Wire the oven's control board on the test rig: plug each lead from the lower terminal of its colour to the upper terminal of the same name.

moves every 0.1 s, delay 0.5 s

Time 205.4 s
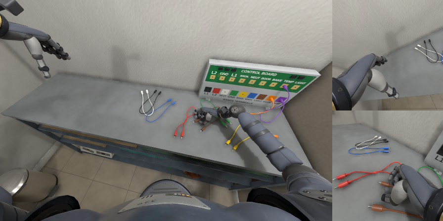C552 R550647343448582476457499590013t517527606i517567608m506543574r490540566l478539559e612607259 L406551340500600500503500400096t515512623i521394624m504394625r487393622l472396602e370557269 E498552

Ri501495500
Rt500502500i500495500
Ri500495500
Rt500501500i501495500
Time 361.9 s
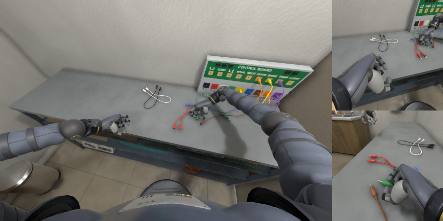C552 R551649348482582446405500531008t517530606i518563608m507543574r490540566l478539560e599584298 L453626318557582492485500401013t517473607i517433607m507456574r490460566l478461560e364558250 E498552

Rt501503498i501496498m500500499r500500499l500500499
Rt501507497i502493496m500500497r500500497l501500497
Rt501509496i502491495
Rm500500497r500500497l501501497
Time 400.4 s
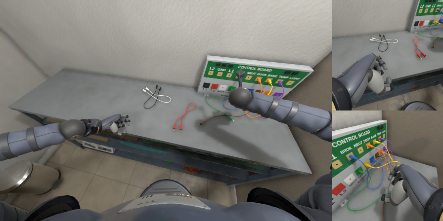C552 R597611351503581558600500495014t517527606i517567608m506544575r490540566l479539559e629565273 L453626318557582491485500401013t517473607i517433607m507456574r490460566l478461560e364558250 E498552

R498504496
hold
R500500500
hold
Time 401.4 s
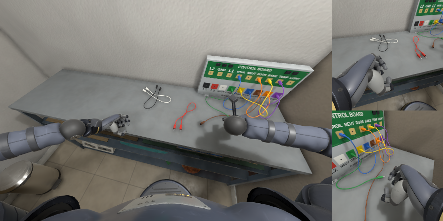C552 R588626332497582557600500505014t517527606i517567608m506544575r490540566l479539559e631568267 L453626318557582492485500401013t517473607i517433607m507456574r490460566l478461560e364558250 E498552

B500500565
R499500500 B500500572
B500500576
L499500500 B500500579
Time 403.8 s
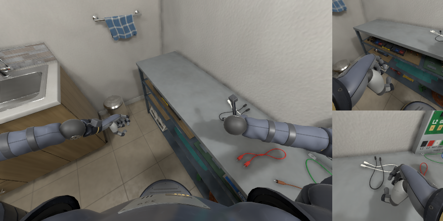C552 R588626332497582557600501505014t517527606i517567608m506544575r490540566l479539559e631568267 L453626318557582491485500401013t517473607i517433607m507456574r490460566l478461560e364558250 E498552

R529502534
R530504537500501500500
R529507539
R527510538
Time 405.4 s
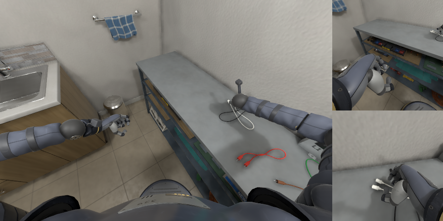C552 R615636372498582557600500504014t517527606i517567608m506544575r490540566l479539559e626571277 L452626318557582492485500401013t517473607i517433607m507456574r490460566l478461560e364558250 E498552

Rt498485505i498514504
hold
Rt499493503
hold
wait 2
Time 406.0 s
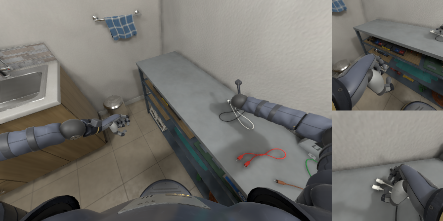C552 R615637373498582558600500504014t517527606i517567608m506544575r490540566l479539559e625571277 L453626318557582492485500401013t517473607i517433607m507456574r490460566l478461560e364558250 E498552

hold
R495502506
R489505513500499500500
R487509516
R487511516500499500500
R489515513
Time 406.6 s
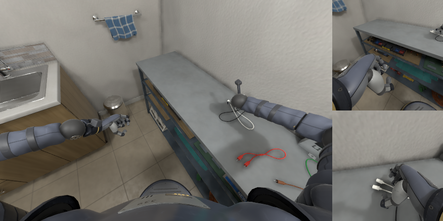C552 R615637373498582557600500504035t515512611i515581612m506544575r490540566l479539559e625571277 L453626318557582492485500401013t517473607i517433607m507456574r490460566l478461560e364558250 E498552

R492517510
R495516506e491505508
R498512503500500500500
R499506501
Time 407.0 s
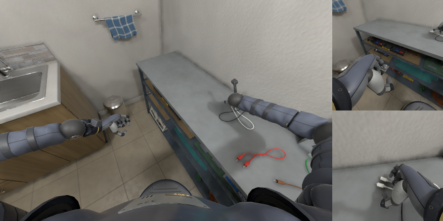C552 R612639377497582557600500505035t515512611i515581612m506544575r490540566l479539559e622574281 L453626318557582492485500401013t517473607i517433607m507456574r490460566l478461560e364558250 E498552

hold
R497503499i499500500
R494503499
R491502499
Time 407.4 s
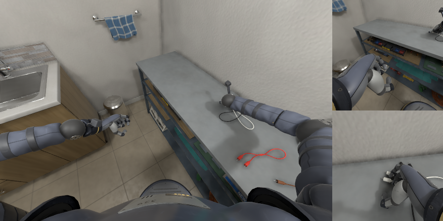C552 R608646381497582557600500505035t515512611i515581612m506544575r490540566l479539559e617577286 L453626318557582492485500401013t517473607i517433607m507456574r490460566l478461560e364558250 E498552

R489502499
R488501499i499500500
R489500499
R490499499
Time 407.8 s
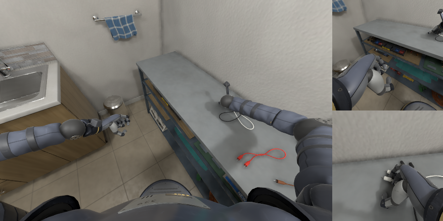C552 R608647382497582558600499506035t515513611i516581612m506544575r490540566l479539559e616578287 L453626318557582492485500401013t517473607i517433607m507456574r490460566l478461560e364558250 E498552

R492500499
R495500500
R499498500
R502490497
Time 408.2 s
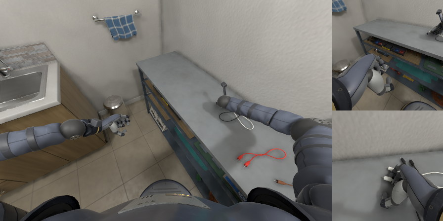C552 R603648382497582557600500506035t515513611i515581612m506544575r490540566l479539559e614579288 L453626318557582491485500401013t517473607i517433607m507456574r490460566l478461560e364558250 E498552

R505481492
R509479486
R511482481t501504496i501496496e518486485
R511487481t502512495i502488496
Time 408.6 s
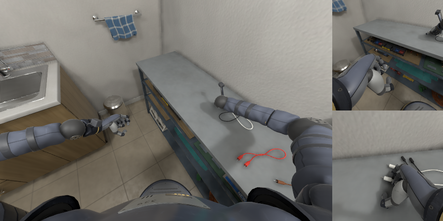C552 R600648381497582557600500506035t515513611i515581612m506544575r490540566l479539559e614580288 L453626318557582492485500401013t517473607i517433607m507456574r490460566l478461560e364558250 E498552

R509492485i502489497
R505497492t501509498i501494499
R502499497t500501500i501496500
hold
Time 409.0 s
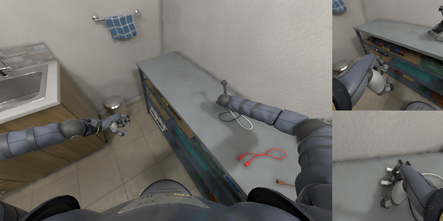C552 R602641378497582557600500506035t515513611i515581612m506544575r490540566l479539559e618576285 L453626318557582491485500401013t517473607i517433607m507456574r490460566l478461560e364558250 E498552

hold
Rt500503500
Rt500501499i500498499m500499499
Rt500504499i500495498m500499497r500500498l500500498
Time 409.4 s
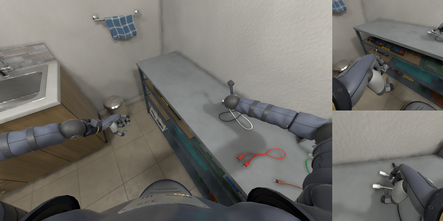C552 R605637372497582557600500506018t517524606i517570608m506544575r490540566l479539559e623573280 L453626318557582492485500401013t517473607i517433607m507456574r490460566l478461560e364558250 E498552

Rt500500499i500499500m500500499r499500500l499500500
Rt500504499i500497499m500500499r500500499l500500499
Rt500500501i499503501m500500502r500500501l500500501
R500501501500499500500
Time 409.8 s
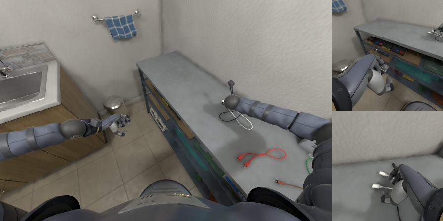C552 R606637372497582557600500506016t517525607i518568608m506544575r490540566l479539559e623573280 L453626318557582492485500401013t517473607i517433607m507456574r490460566l478461560e364558250 E498552

R500506506500493500500i500502501
R501511511500487500500
R501514514500487500500
R499515516500489500500
R497515515500493500500
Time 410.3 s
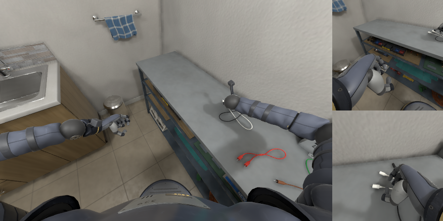C552 R606637372497582557600500506012t517528606i517566607m506543574r490540565l479539559e623573280 L453626318557582492485500401013t517473607i517433607m507456574r490460566l478461560e364558250 E498552

R497513512
R497511508
R499509504
R500506501
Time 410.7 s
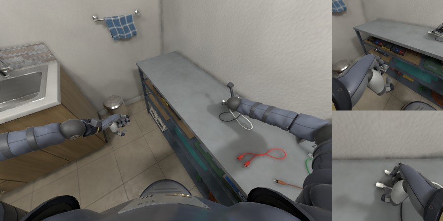C552 R606641376489582556598500520013t517527607i518567608m506543575r490540566l479539559e623573279 L453626318557582492485500401013t517473607i517433607m507456574r490460566l478461560e364558250 E498552

hold
hold
Rt500504500i500495500
Rt500505500
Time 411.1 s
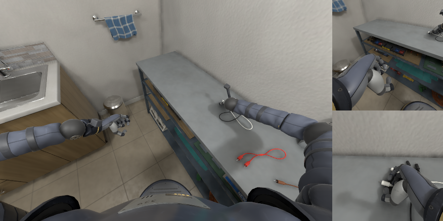C552 R604648381485582555597500526013t517527607i518567608m506543575r490540566l479539559e620577282 L453626318557582492485500401013t517473607i517433607m507456574r490460566l478461560e364558250 E498552

Rt501505500i501495500
Ri501494500
hold
Rt500502500i500494500
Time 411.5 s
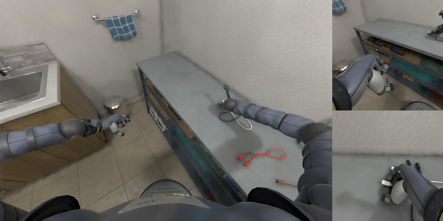C552 R604649381485582555597500526013t517527607i518567608m506543575r490540566l479539559e619577283 L453626318557582492485500401013t517473607i517433607m507456574r490460566l478461560e364558250 E498552

Ri500499499
Rt500501498i500497498m500500499
Rt500504497i501493497m500500497r500500498l500500498
Rt501507496i502491496r500500497l501500497
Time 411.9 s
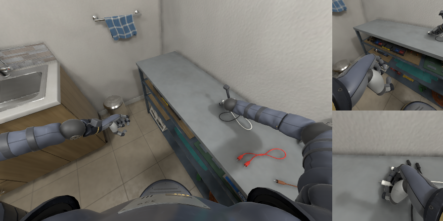C552 R604649381485582555597500526004t518532607i518560608m506543575r490540566l479539559e619577283 L453626318557582492485500401013t517473607i517433607m507456574r490460566l478461560e364558250 E498552

Rm500500497
Rt501508497i502491496m500500497r500500497l501501497
Rt500508496m500500497r500500497
Ri501491495m500500497l500500498
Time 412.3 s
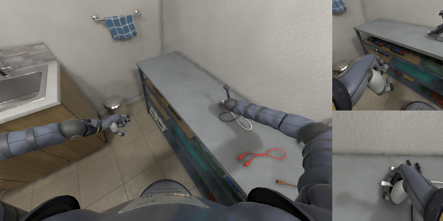C552 R604649381485582555597500526003t518532606i518558608m506543574r490540566l479539559e619577283 L453626318557582492485500401013t517473607i517433607m507456574r490460566l478461560e364558250 E498552

Rt500509496m500500497r500500497l500500498
Rt501511494i501488493m500500497l500500498
R500498500t502520488i504480486m500501498r499501498
R500496500t504529479i506473477m500501498l500501499
